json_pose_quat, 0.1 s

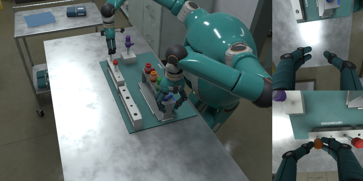R 495 -255 167, 1 1 -100, -2 100 1, 18, tips 0 -18 145, 12 17 146, -12 17 147. L 401 337 251, 1 0 -100, -99 16 -1, 32, tips 0 25 145, 12 -24 147, -12 -24 146. Base. Camera 743 970 945, -23 -72 -65, -95 31 0
{"right": {"position": [0.495, -0.255, 0.167], "rotation": [0.004, -0.009, 1.000, 0.003], "gripper": 0.018, "thumb": [0.000, -0.018, 0.145], "index": [0.012, 0.017, 0.146], "middle": [-0.012, 0.017, 0.147]}, "left": {"position": [0.401, 0.337, 0.251], "rotation": [0.003, -0.648, 0.761, -0.001], "gripper": 0.032, "thumb": [0.000, 0.025, 0.145], "index": [0.012, -0.024, 0.147], "middle": [-0.012, -0.024, 0.146]}, "base": [0.000, 0.000, 0.000]}

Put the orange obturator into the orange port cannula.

{"right": {"position": [0.495, -0.255, 0.176], "gripper": 0.003, "thumb": [0.000, -0.004, 0.140], "index": [0.012, 0.006, 0.143], "middle": [-0.012, 0.005, 0.143]}, "left": {"index": [0.012, -0.024, 0.146]}}
